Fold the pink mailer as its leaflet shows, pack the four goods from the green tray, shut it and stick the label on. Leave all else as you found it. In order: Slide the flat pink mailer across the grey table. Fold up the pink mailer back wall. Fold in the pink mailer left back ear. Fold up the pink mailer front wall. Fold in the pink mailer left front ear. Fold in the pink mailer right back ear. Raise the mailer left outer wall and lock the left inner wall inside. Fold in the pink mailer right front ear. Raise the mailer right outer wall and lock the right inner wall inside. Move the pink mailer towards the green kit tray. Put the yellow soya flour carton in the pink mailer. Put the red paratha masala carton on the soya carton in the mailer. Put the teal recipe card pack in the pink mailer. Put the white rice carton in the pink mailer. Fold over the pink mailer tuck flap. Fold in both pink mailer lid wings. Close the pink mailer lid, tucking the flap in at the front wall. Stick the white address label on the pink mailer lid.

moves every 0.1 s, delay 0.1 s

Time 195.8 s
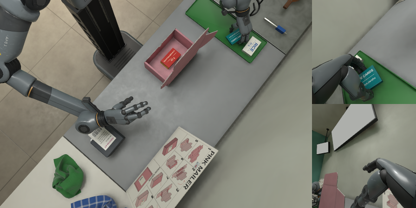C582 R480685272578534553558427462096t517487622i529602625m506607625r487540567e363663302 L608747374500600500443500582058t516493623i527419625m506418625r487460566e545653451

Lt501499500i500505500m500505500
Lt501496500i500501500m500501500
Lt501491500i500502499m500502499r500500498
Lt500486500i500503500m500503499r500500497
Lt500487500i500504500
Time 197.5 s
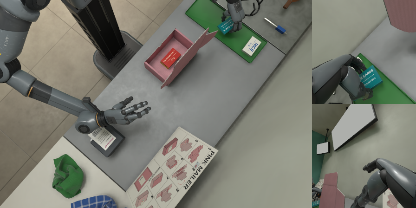C582 R480685272578534553558427462096t517487622i529602625m506607625r487540567e363663302 L590732383501600500439500579053t516491624i526421625m506421625r487459557e538642473

L455492516500497500500
L456492508500496500500
L458491494500495501500
L460491482500495501500
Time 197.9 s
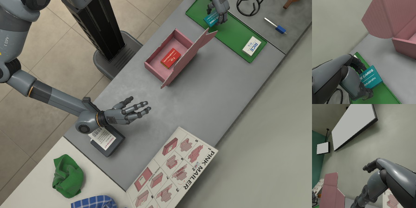C582 R481685272578534553558427463096t517487622i529602625m506607625r487540567e363663302 L573729390501600500436501577053t516491624i526421625m506421625r486458557e531636484

L462491472500495501500e503517493
L464491467500494501500e506526486
L464492464501495500500e507534481
L463494463501496500500
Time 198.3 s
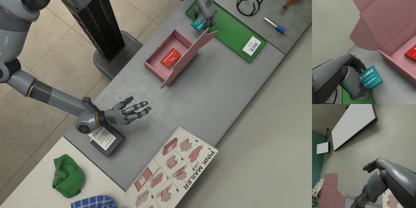C582 R481685272578534553558427462096t517487622i529602625m506607625r487540567e363663302 L554724380500600500429500570053t516491624i526421625m506421625r486458557e531643482

L464495462
L465497462500499501500
L466499461
L466501461e501534459
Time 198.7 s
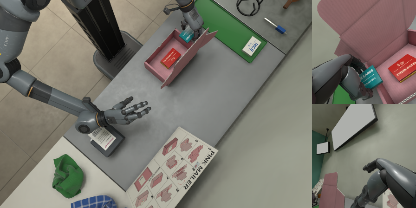C582 R481685272578534553558427462096t517487622i529602625m506607625r487540567e363663302 L538722364500600500426499567053t516491624i526421625m506421625r486458557e533661470

L467504463e499530458
L469510465e495527459
L472519468e491525463
L476527473e488521470
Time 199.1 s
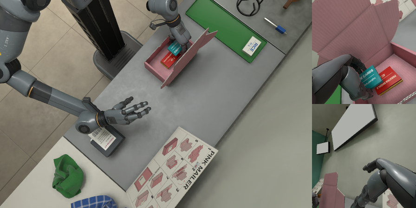C582 R481686272578534553558427462096t517487622i529602625m506607625r487540567e363663302 L524724348500600501426499567053t516491624i526421625m506421625r486458557e532675452

L485530485e489514483
L495528495e492508495
L500523501499500500500e495505501
L501516502
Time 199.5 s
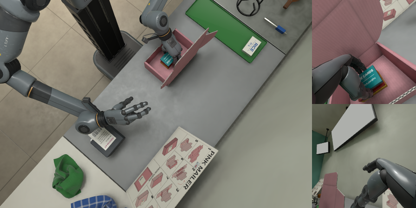C582 R480686272578534553558427462096t517487622i529602625m506607625r487540567e363663302 L517736340500600501426499567053t516491624i526421625m506421625r486458557e527682443

L501508501
hold
hold
hold
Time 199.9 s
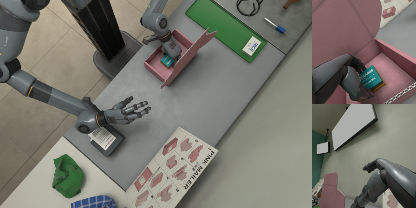C582 R480685272578534553558427463096t517487622i529602625m506607625r487540567e363663302 L517740340500600500426500567053t516491624i526421625m506421625r486458557e526682444

Lt500490499i500505499m500505499
Lt500497500i500502500m500502500
Lt500501500i500499500m500499500
Lt500501500i500498500m500498500
Lt500501500i500498500m500498500
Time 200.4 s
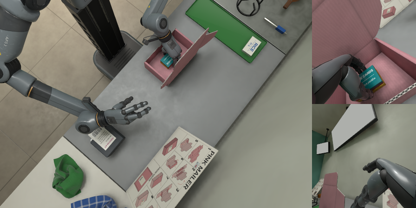C582 R480685272578534553558427463096t517487622i529602625m506607625r487540567e363663302 L517740340500600500426500567055t516492623i527421625m506420625r486458557e526682444

Lt500502500i500497500m500497500
Lt500505500i501493500m500493500r500501502
Lt501509500i501489500m500489500r500501505
Lt501506500r500502506
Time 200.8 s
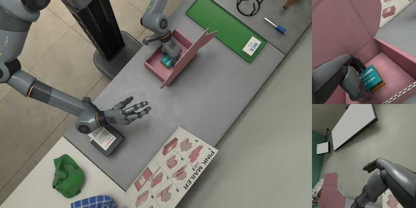C582 R481685272578534553558427462096t517487622i529602625m506607625r487540567e363663302 L517740341500600500426500567064t516495623i527415625m506415625r487458557e526682444

Lt501502500r500502506
L500497500r500501505
L502481502r500500504
L505464506i500499500
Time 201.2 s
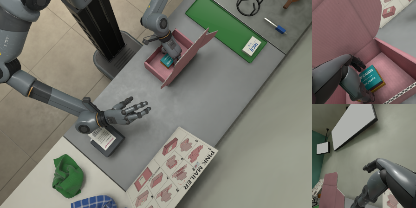C582 R481686272578534553558427462096t517487622i529602625m506607625r487540567e363663302 L517739341500600500426500567075t517499623i528408625m506408625r487460565e526682444

L510463512e512485512
L516471519t500501500m500499500
L524482527
L530490533500499500500
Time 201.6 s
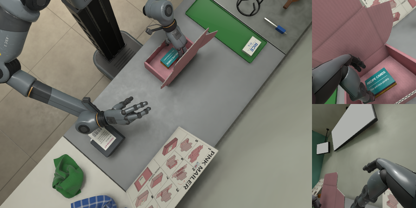C582 R480686272578534553557427462096t517487622i529602625m506607625r487540567e363663302 L523725347500600500426500567076t517499623i528407625m506407625r487460566e531677449

L533495537e505470540
L534498539
L535500539
L536502538
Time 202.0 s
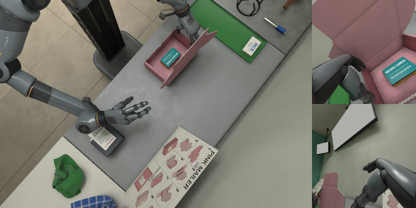C582 R481685272578534553558427462096t517487622i529602625m506607625r487540567e363663302 L537723363500600500425500566076t517500623i528407625m506407625r487460566e533664467

L536504538500499500500
L537506537e496464524
L537507537501499499500e497465518
L538507536501498499500
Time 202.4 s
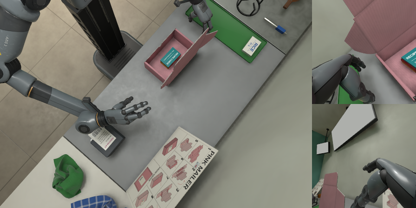C582 R481685272578534553558427462096t517487622i529602625m506607625r487540567e363663302 L551725377499600500425500566077t517500623i528407625m506407625r487460566e531649480

L538507531500498500500
L539507523
L540506509
L542505495500499500500
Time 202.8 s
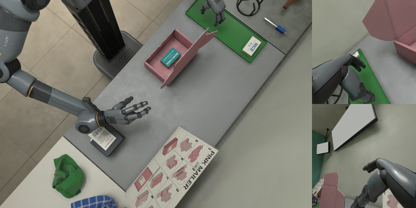C582 R480685272578534553558427463096t517487622i529602625m506607625r487540567e363663302 L568728390500600500424500564077t517500623i528407625m506407625r487460566e530639484

L544505483
L545505476
L545504474
L544504474500499499500
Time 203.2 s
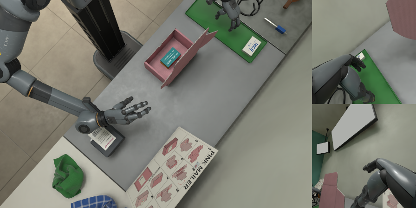C582 R481685272578534553558427462096t517487622i529602625m506607625r487540567e363663302 L590731383499600500423499564077t517500623i528407625m506407625r487460566e535645475

L544504473
L544504473e516511458
L545504474500499499500
L545505474
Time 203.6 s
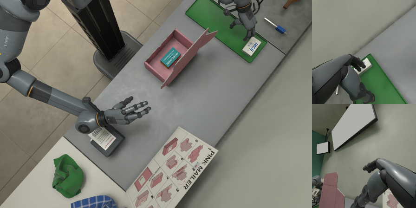C582 R481685272578534553558427462096t517487622i529602625m506607625r487540567e363663302 L609733371499600500423500563077t517500623i528407625m506407625r487460566e542652459

L545505474
L542504476
L525502485
L508501494
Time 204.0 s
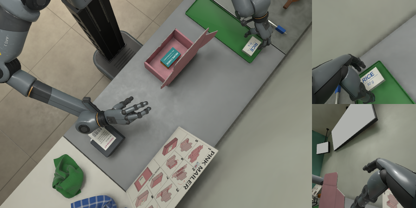C582 R481686272578534553558427462096t517487622i529602625m506607625r487540567e363663302 L627735360499600500422500563077t517500623i528407625m506407625r487460566e546655435

hold
L500500502500499500500
hold
hold
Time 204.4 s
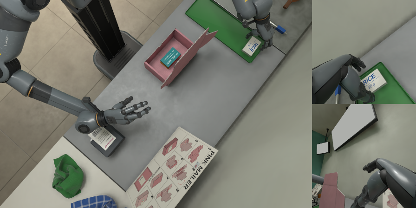C582 R480685272578534553558427463096t517487622i529602625m506607625r487540567e363663302 L628735360500600500422500563077t517500623i528407625m506407625r487460566e546656430

hold
L499500500
L499505500
L500516500500499500500
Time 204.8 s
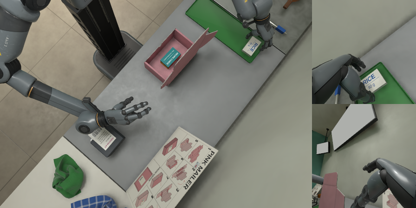C582 R481686272578534553558427462096t517487622i529602625m506607625r487540567e363663302 L628735359500600500422500562077t517500623i528407625m506407625r487460566e546656430

L500522499500498500500
L500520499
L500516500
L499515500
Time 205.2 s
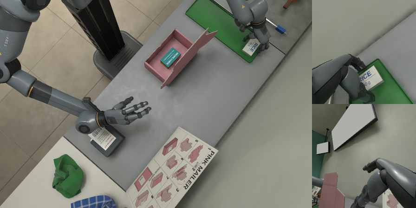C582 R481686272578534553558427462096t517487622i529602625m506607625r487540567e363663302 L628743359500600500421500561077t517500623i528407625m506407625r487460566e544660425

L499511500
L500505500
hold
hold
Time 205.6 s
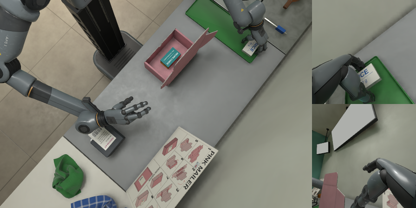C582 R480685272578534553558427462096t517487622i529602625m506607625r487540567e363663302 L628747359500600500421500561076t517500623i528407625m506407624r487460566e542662420

hold
Lm500499500
R501500500
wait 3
L500502501
L500503501t500496500i500502500m500503500
Lt500494500i500504500m500505500
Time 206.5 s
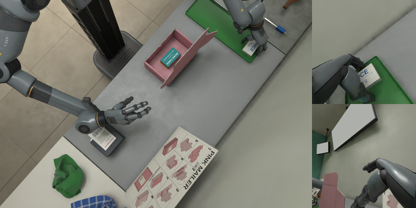C582 R481685272578534553557427462096t517487622i529602625m506607625r487540567e363663302 L628747359500600500421500561077t517500623i528407625m506407624r487460566e542662420

Li500504500
Lt500494501i500504500m500505501
Lt500493501i500505500m500505501
Lt500494500m500505500
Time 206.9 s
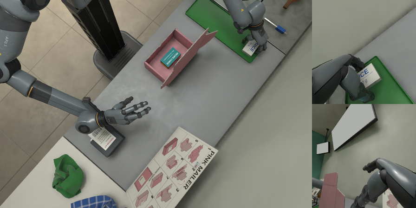C582 R481685272578534553557427462096t517487622i529602625m506607625r487540567e363663302 L628747359500600500421500561070t517497623i527411625m506410624r487460566e542662420

Lt500496500i500505500m500505500
Lt500496500i500505500m500505500
Lt500495500m500505500
Li500505500m500505500
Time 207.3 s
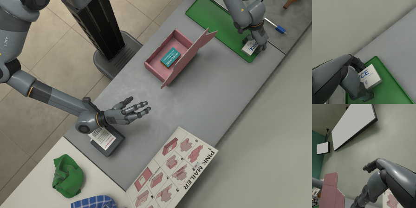C582 R480685272578534553557427462096t517487622i529602625m506607625r487540567e363663302 L628747359500600500421500561062t517494624i527416625m506415624r487460566e542662420

Li500505500m500505500
Lt500495500i500505500m500505500
Lt500499500i500505500m500500501
Li500505500m500499500
Lt501496500i500501500m500501500
Lt501491500i500502499m500503499r500500498
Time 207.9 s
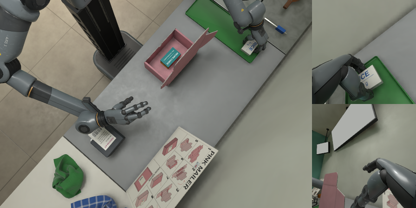C582 R481685272578534553557427462096t517487622i529602625m506607625r487540567e363663302 L628747359500600500421500561056t516493623i526421625m506420625r487460566e542662420

Lt501487500i500504500m500506499r500500497
hold
Li500506499m500506499r500500497
Lt501488499r500500497
Li500506499
Lr500500497
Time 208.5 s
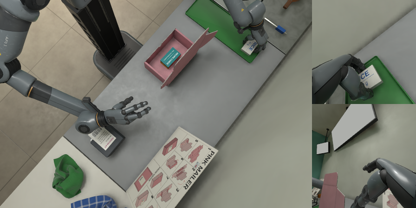C582 R481685272578534553557427462096t517487622i529602625m506607625r487540567e363663302 L628747359500600500421500561053t517491624i526422624m506421624r487460562e542662420

hold
L499501500
L495488502t501487499m500506499r500499498
L491472505r500499498e509492547
L482468513
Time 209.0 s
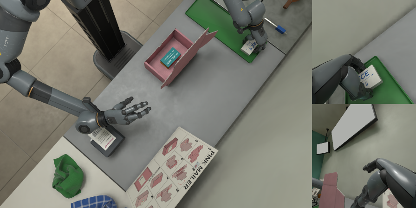C582 R481686272578534553558427462096t517487622i529602625m506607625r487540567e363663302 L627745359500600500421499561053t517491623i526422624m506421624r487459559e543661424

L470475518r500499498
L461484523500501500500
L457490525
L455494526500501501500
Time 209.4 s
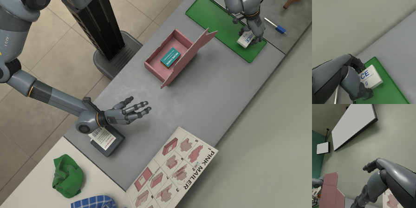C582 R481685272578534553558427463096t517487622i529602625m506607625r487540567e363663302 L615735367501600500421500561053t517491623i526421624m506421624r487458557e543657449

L455494526
L455494527500501501500
L454494527
L454494526500501501500e484477535
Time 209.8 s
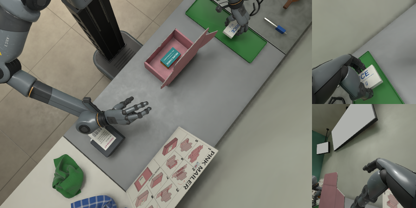C582 R481686272578534553558427462096t517487622i529602625m506607625r487540567e363663302 L596732379500600500421500562053t517491623i526421624m506421624r487458556e537652469

R500500500 L455494526
L456494520500501500500
L457494512500502500500
L458493499500502501500
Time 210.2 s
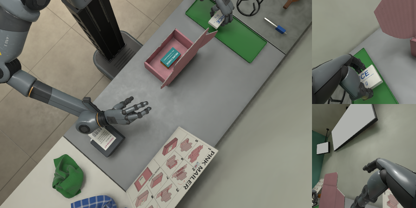C582 R481685272578534553558427463096t517487622i529602625m506607625r487540567e363663302 L577729389501600500422501563053t517491623i526421624m506421624r487458556e530643482

L460492486500502501500
L462491474500502501500
L463491467501502501500e506522486
L463492463e507528483
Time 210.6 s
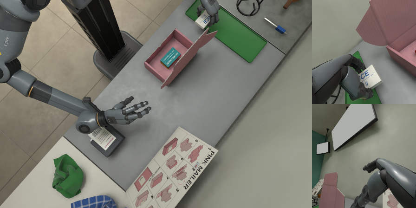C582 R481685272578534553558427463096t517487622i529602625m506607625r487540567e363663302 L559725385500600500424500565053t517491623i526421624m506421624r487458556e528644484

L463493463500502500500e506532478
L464495462t500487500r500499500
L465496461
L465498461
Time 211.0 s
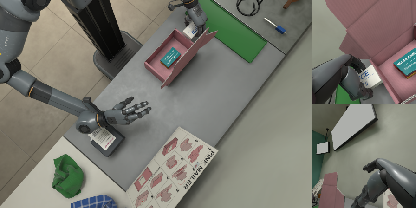C582 R481686272578534553558427462096t517487622i529602625m506607625r487540567e363663302 L543722369500600500426500567053t517491623i526421624m506421624r486458556e531658475

L465500461
L466504462e499529458
L468509464
L472518468
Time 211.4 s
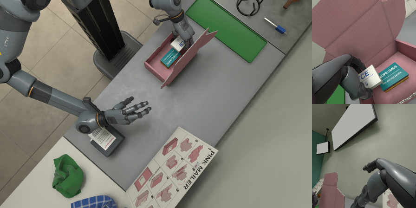C582 R481686272578534553558427462096t517487622i529602625m506607625r487540567e363663302 L529722354500600500426500567053t516491624i526421624m506421624r486457556e530674457

L475526473
L484528483
L494525494
L500515501
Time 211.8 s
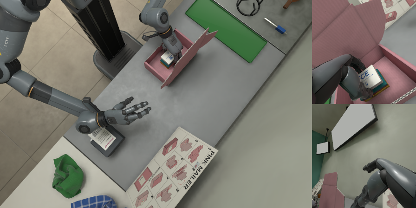C582 R481686272578534553558427462096t517487622i529602625m506607625r487540567e363663302 L518731341500600500426500567053t516490624i526421624m506421624r486457556e526683444

L501505502
hold
hold
L500501500e503498499
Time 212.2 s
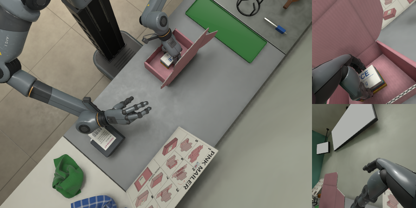C582 R481685272578534553558427463096t517487622i529602625m506607625r487540567e363663302 L517736341500600500426500567053t516490624i526421624m506421624r486457556e524684444

L500503500t501490499i500504500m500505499
Lt500497500i500501500m500502500
Lt500501500i500499500m500499500
Lt500501500i500499500m500499500
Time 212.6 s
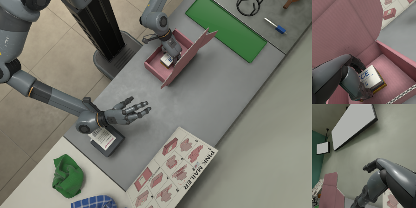C582 R481685272578534553558427462096t517487622i529602625m506607625r487540567e363664302 L517737341500600500426500567055t516492624i527421625m506420625r486457556e525683444

Lt500502500i500498500m500498500
Lt500502500i500498500m500498500
Lt500506500i501493500m500492500r500501502
Lt501508500i501489500m500489500r500501505
Lt501506500i501490500r500501505
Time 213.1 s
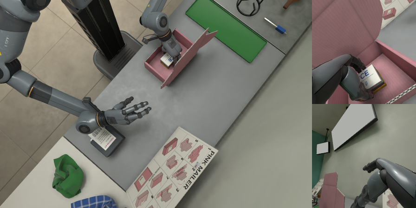C582 R481686272578534553558427462096t517487622i529602625m506607625r487540567e363664302 L517737341500600500426500567061t516494624i527418625m506417625r486457557e525683444

Lt501502500r500501505
L500498500t500498500i500499500m500499500r500501505
L500489501m500501500r500501505
L501479501i500503500m500503500r500501504
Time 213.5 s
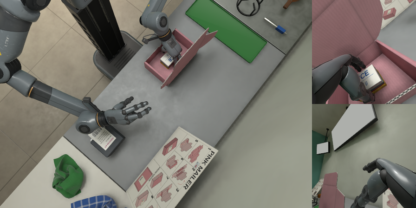C582 R481686272578534553558427462096t517487622i529602625m506607625r487540567e363664302 L517737341500600500426500567075t517500624i528408625m506408625r487459562e525683444

L501479501t500499500i500501500m500501500
L501483502t500495500i500503500m500503500r500500499
L501487502t500496500i500504500m500504500r500500501
L501491502t500496500i500505500m500505500r500500501
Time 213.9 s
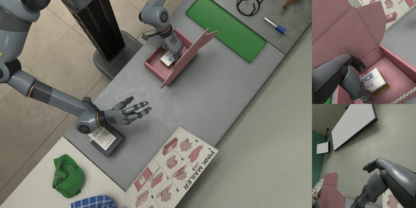C582 R481686272578534553558427462096t517487622i529602625m506607625r487540567e363664302 L517730341500600500426500567071t517498624i528410625m506410625r487460567e526682445

L500492502t500496500i500504500m500505500r500500501
L498493501500499499500t500499500i500501500m500501500
L493494499499499498500t500494500i500503500m500502500r500500498
L488496497498500498500t500497500i500505500m500505500r500500499
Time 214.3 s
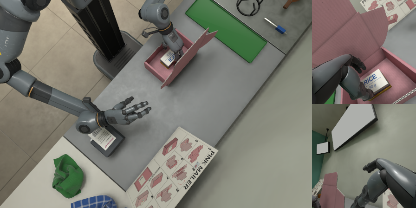C582 R481686272578534553558427462096t517487622i529602625m506607625r487540567e363664302 L518725342500600500426500567061t517493624i527415625m506415625r487460567e527682445

L484497496497500497500t500496500e497503495
L482498495496500496500t500496500i500505500m500505500r500500501
L481499494496500496500i500505500m500504500
L480500494497500496500t500496500i500505500m500505500
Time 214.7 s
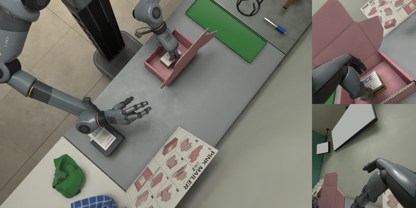C582 R481685272578534553558427462096t517487622i529602625m506607625r487540567e363663302 L511723340505600495425507566052t517488624i527420625m506420625r487460566e525683443

L479499494496500495500t500496500i500505500m500505500
L479499494496500495500t500496500i500505500m500505500
L479500494496500496500t500496500m500504500
L481500494497501496500t500496500
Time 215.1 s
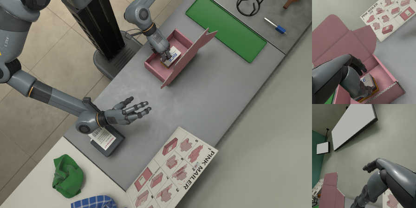C582 R481686272578534553558427462096t517487622i529602625m506607625r487540567e363663302 L503723337512599490426516565042t517484624i526426625m506425625r487460567e521687439

L488500496t500499500m500501500
L496500499499500499500t500495499i500503499m500503499r500500499
Lt500498500i500501500m500501500r500500499
Lt500497500i500501500m500501500
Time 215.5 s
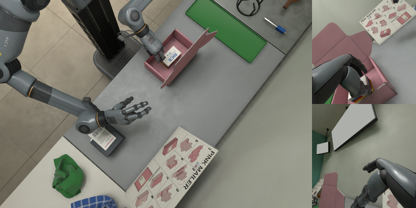C582 R481686272578534553558427462096t517487622i529602625m506607625r487540567e363663302 L498723336516598486427521565036t517480624i526428624m506428625r487460567e518689436

L500499500t500499500i500499500m500499500r500500501 B499500500
Li500499500m500499500r500500501e503498498 B491500500
B477500500
L498499502t500501500 B461500500
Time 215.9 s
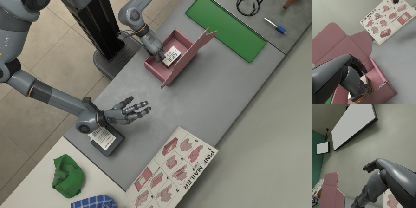C582 R480686273578534553558428462096t517487622i529602625m506607625r487540567e362663302 L497723336516598486427521565033t517478624i526429624m506429624r487460567e518689437

B451500500
B447500500
B451500501
B461500501
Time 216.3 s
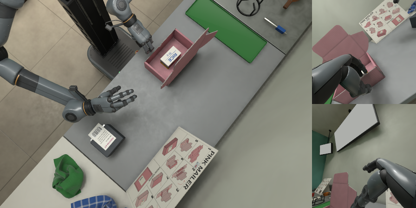C582 R464685286578534553557427463096t517487622i529602625m506607625r487540567e347663315 L481723349516598486427521565034t517478623i526428624m506428624r487460567e503689449

B475500501
hold
hold
hold
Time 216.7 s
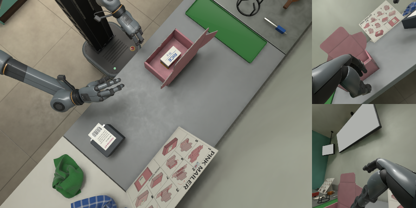C582 R455685294578534553557427463096t517487622i529602625m506607625r487540567e338663323 L472723357516598486427521565034t517478623i526428624m506428624r487460567e494689457

hold
hold
hold
hold
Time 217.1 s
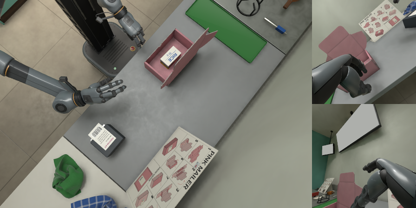C582 R457686293577534553558427463096t517487622i529602625m506607625r487540567e339663322 L474723357516598486427521565034t517478623i526428624m506428624r487460567e494689457

hold
R517501502t500501501i500502500m500498500 L516501487t500499500
R532502505t500503501i500501500 L531501476t500497500i500501500m500501500r500500499
R538502506499501500500t500509503i500497501m500495501r500500498 L536503473500501501500t500493499i500503500m500503499r500500498e512491487
